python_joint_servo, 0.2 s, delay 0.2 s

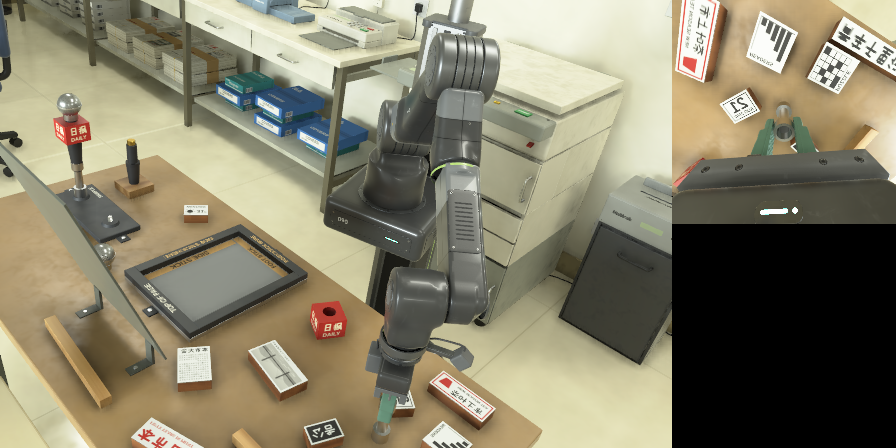R joints -30 60 61 0 58 -75, 640 256 876, 0 0 -100, 97 25 0, 26. Torso joints 496. Base. Camera 1271 410 1609, -77 -35 -54, -48 87 12
arm.servo_j([-0.518, 1.053, 1.071, 0.000, 1.018, -1.307])
arm.gripper.move(0.026)
torso.move(0.496)
base.move(0.000, 0.000, 0.000)

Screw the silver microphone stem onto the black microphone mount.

arm.servo_j([-0.492, 0.963, 1.106, 0.000, 1.075, -1.342])
arm.gripper.move(0.000)
